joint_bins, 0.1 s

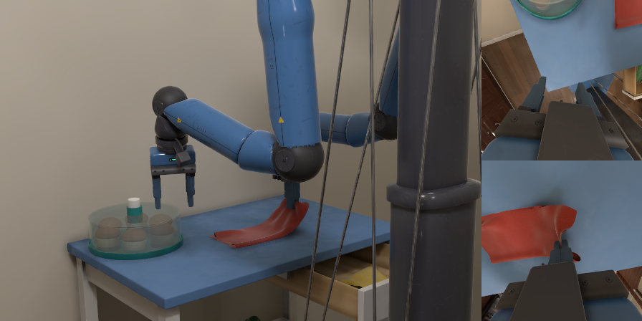R joints -9 11 79 -1 -90 11, 497 -149 890, -1 -1 -100, -3 -100 1, 3. L joints 21 -13 125 8 -105 -43, 359 290 1002, 16 -8 -98, -42 -91 0, 60. Torso joints 836. Base. Camera -984 1012 1401, 81 -55 -20, -56 -83 -3

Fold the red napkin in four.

123 131 129 125 123 133 14 128 128 128 128 128 128 164 128 128 128 128
